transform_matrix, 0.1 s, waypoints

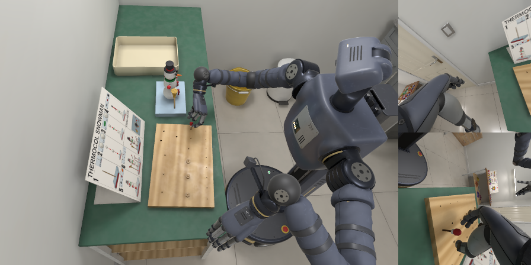R 497 -231 95, 51 23 -83, -41 91 0, 38, tips 15 21 124, 24 73 125, 6 74 126, -10 40 66, -22 39 60. L 462 316 349, 0 0 -100, -92 -38 0, 96, tips 15 12 123, 21 -106 124, 4 -106 125, -13 -107 122, -28 -104 102. Base. Camera 619 469 1090, -12 -53 -84, -99 11 7
right matrix: -0.754 -0.409 0.514 0.497 -0.340 0.912 0.228 -0.231 -0.563 -0.003 -0.827 0.095; gripper: 0.038; thumb: 0.015 0.021 0.124; index: 0.024 0.073 0.125; middle: 0.006 0.074 0.126; ring: -0.010 0.040 0.066; little: -0.022 0.039 0.060
left matrix: 0.381 -0.925 -0.002 0.462 -0.925 -0.381 -0.004 0.316 0.003 0.003 -1.000 0.349; gripper: 0.096; thumb: 0.015 0.012 0.123; index: 0.021 -0.106 0.124; middle: 0.004 -0.106 0.125; ring: -0.013 -0.107 0.122; little: -0.028 -0.104 0.102
base: 0.000 0.000 0.000

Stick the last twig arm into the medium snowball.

right matrix: -0.751 -0.408 0.518 0.497 -0.334 0.913 0.234 -0.232 -0.569 0.003 -0.822 0.085; middle: 0.006 0.074 0.125; ring: -0.010 0.040 0.067; little: -0.021 0.039 0.060
left matrix: 0.380 -0.925 -0.002 0.462 -0.925 -0.380 -0.004 0.316 0.003 0.003 -1.000 0.349
base: 0.000 0.000 0.001
